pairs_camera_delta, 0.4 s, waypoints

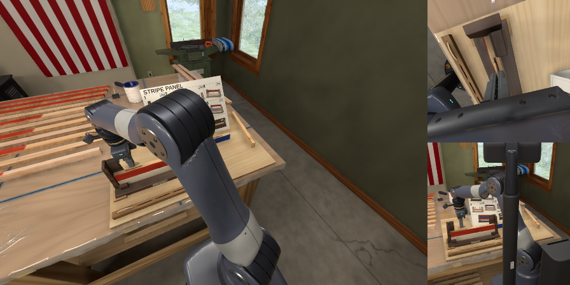R -319 78 617, 0 71 70, -41 -64 65, 3. Base. Camera 628, 0 -71 -70

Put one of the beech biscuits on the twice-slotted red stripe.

position x=+0 y=+2 z=+1 grip=-2 | base forward=+0 left=+0 turn_left=+0.0
